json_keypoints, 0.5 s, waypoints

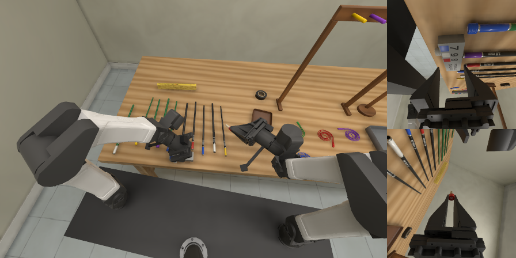R 374 -78 960, 62 77 -15, -13 28 95, 13. L 284 111 836, 7 -56 -83, 99 16 -3, 56. Camera 22 13 1492, 52 10 -85, 18 -98 0
{"right": {"points": [299.8, -170.9, 978.0, 376.0, -82.8, 944.9, 371.8, -73.6, 975.9]}, "left": {"points": [275.8, 178.3, 935.2, 321.7, 117.7, 834.8, 246.4, 105.3, 836.9]}}

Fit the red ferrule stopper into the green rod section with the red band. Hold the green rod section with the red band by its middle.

{"right": {"points": [299.8, -170.7, 978.0, 375.6, -81.4, 949.6, 372.7, -74.9, 971.1]}, "left": {"points": [295.6, 225.1, 964.9, 347.3, 182.7, 862.3, 306.7, 156.5, 864.1]}}
